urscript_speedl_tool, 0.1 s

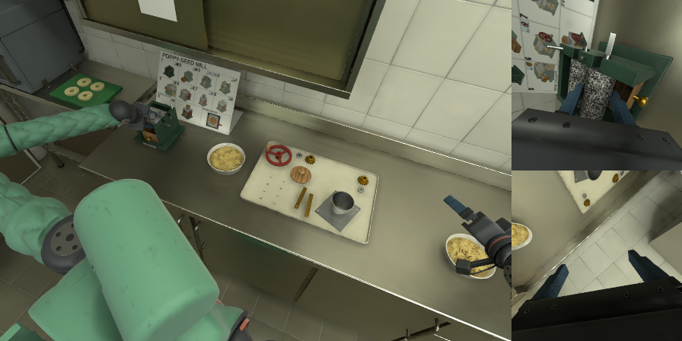R 544 584 339, 12 50 86, -78 -49 39, 110. L -423 882 967, 25 73 63, -27 68 -68, 50. Base. Camera 999, 4 79 62, 100 -5 0

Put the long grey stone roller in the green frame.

speedl(in_tool([0.000, 0.000, 0.000, 0.00, 0.00, 0.00]), a=5) # right
rq_move(0) # right
speedl(in_tool([0.000, 0.001, -0.038, 0.00, 0.00, 0.00]), a=5) # left
rq_move(120) # left
set_base([0.000, 0.000, 0.00])
